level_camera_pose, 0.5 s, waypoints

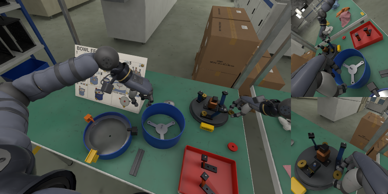R 417 527 378, -33 94 5, 14 0 99, 11, tips 15 29 124, 15 64 125, 7 45 63, -10 43 57, -22 41 51. L -14 419 339, 0 100 0, -100 0 5, 17, tips 15 -24 124, 15 -69 125, 6 -43 74, -10 -40 66, -22 -39 59. Base. Head 20 48. Camera 1438, 0 74 67, 100 0 0
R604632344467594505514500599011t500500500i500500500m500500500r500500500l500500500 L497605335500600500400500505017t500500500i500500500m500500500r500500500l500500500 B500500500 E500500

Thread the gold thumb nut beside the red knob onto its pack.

R605633355466594504512500599000t502513496i502488496 Lm500500499
